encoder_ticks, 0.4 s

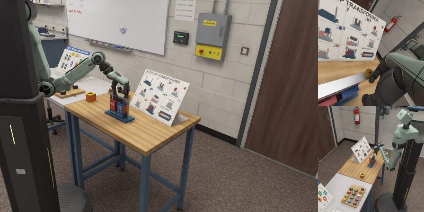R joints 80 4 123 -7 -91 9, 157 -481 1057, 0 -1 -100, -2 -100 1, 20, tips 19 27 149, 20 80 149, 8 53 89, -14 48 79. Torso joints 796. Base. Camera -1126 -689 1569, 92 -2 -40, 1 -100 7
2959,2098,3449,1972,1016,2145,20,19,27,149,20,80,149,8,53,89,-14,48,79,796,0,0,2048

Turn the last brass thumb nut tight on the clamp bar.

2925,2136,3402,1962,1022,2166,20,19,28,149,20,82,150,8,53,89,-13,49,79,796,1,0,2050
